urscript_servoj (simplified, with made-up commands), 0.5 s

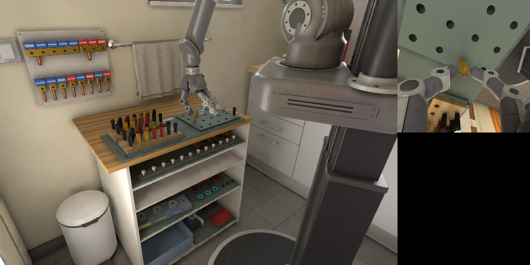R joints 37 50 7 106 -22 32 157, 490 -265 79, -5 1 -100, -100 8 5, 19, tips 0 -22 176, 30 124 157, 0 20 178, -30 125 157. Torso joints 871. Base. Camera 63 660 485, 36 -82 -45, -91 -40 1
servoj([0.6384, 0.8675, 0.1179, 1.8549, -0.3855, 0.5581, 2.7344])
rq_move(224)
set_thumb([0.000, -0.022, 0.176])
set_index([0.030, 0.124, 0.157])
set_middle([0.000, 0.020, 0.178])
set_ring([-0.030, 0.125, 0.157])
set_torso([0.871])
set_base([0.000, 0.000, 0.0000])

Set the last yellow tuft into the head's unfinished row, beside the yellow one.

servoj([0.6292, 0.8691, 0.1088, 1.8568, -0.3769, 0.5522, 2.6897])
rq_move(255)
set_thumb([0.000, -0.017, 0.176])
set_index([0.030, 0.120, 0.161])
set_middle([0.000, 0.014, 0.176])
set_ring([-0.030, 0.122, 0.159])
set_base([0.000, 0.000, -0.0005])
